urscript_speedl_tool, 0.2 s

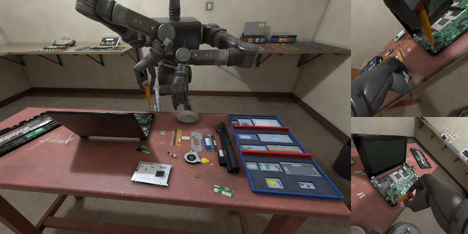R -129 252 629, 2 99 -10, -96 -1 -29, 8, tips 15 29 125, 15 60 126, 7 45 63, -10 43 56, -22 41 51. L -3 356 656, 0 100 0, 18 0 98, 9, tips 15 -30 125, 15 -64 126, 6 -43 75, -10 -40 66, -21 -39 60. Base. Camera 399, -1 54 84, 100 2 0

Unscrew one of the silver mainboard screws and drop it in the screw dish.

speedl(in_tool([0.000, 0.001, 0.015, 0.00, 0.00, 0.00]), a=5) # right
rq_move(255) # right
set_thumb([0.000, 0.000, 0.000]) # right
set_index([0.000, 0.000, 0.000]) # right
set_middle([0.000, 0.000, 0.000]) # right
set_ring([0.000, 0.000, 0.000]) # right
set_little([0.000, 0.000, 0.000]) # right
speedl(in_tool([0.000, 0.000, 0.000, 0.00, 0.00, 0.00]), a=5) # left
rq_move(230) # left
set_thumb([0.000, 0.000, 0.000]) # left
set_index([0.000, 0.000, 0.000]) # left
set_middle([0.000, 0.000, 0.000]) # left
set_ring([0.000, 0.000, 0.000]) # left
set_little([0.000, 0.000, 0.000]) # left
set_base([0.000, 0.000, 0.00])
